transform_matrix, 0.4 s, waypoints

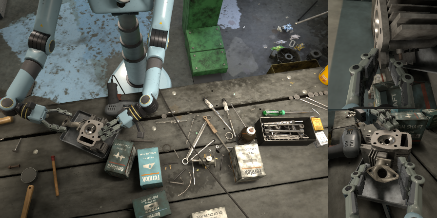R 646 -230 99, 21 92 -34, 98 -22 1, 55. L 715 -74 92, 49 -84 -24, -12 21 -97, 15. Camera 1063 175 1019, -45 0 -90, 5 100 -2
right matrix: 0.065 0.976 0.210 0.646 0.329 -0.220 0.918 -0.230 0.942 0.010 -0.335 0.099; gripper: 0.055
left matrix: -0.863 -0.122 0.490 0.715 -0.505 0.212 -0.836 -0.074 -0.002 -0.970 -0.245 0.092; gripper: 0.015

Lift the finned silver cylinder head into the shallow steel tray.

right matrix: 0.078 0.972 0.221 0.648 0.328 -0.234 0.915 -0.229 0.942 0.001 -0.337 0.095; gripper: 0.046
left matrix: -0.867 -0.130 0.482 0.713 -0.499 0.223 -0.837 -0.075 0.001 -0.966 -0.258 0.086; gripper: 0.000
